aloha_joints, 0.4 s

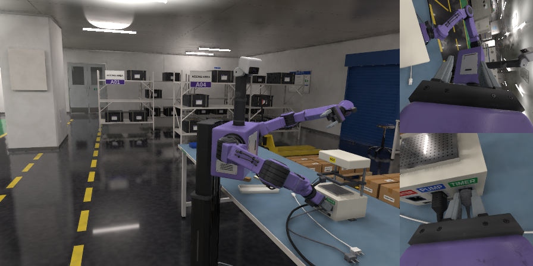R joints 87 42 66 119 7 44 65, 508 -10 61, 60 52 -61, 65 -76 0, 26. L joints 112 53 85 71 128 130 -62, 478 211 450, -46 -84 -28, -53 1 85, 58. Torso joints 727. Base. Camera 433 -1429 643, -38 91 -18, 92 39 2
[1.958, 0.919, 1.476, 1.237, 2.240, 2.269, -1.080, 0.62, 1.521, 0.733, 1.150, 2.082, 0.130, 0.771, 1.132, 0.28, 0.727, 0.000, 0.000, 0.000]

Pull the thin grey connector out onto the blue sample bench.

[1.955, 0.914, 1.474, 1.224, 2.233, 2.280, -1.092, 0.62, 1.531, 0.777, 1.130, 2.135, 0.128, 0.785, 1.121, 0.00, 0.728, -0.001, 0.000, -0.003]
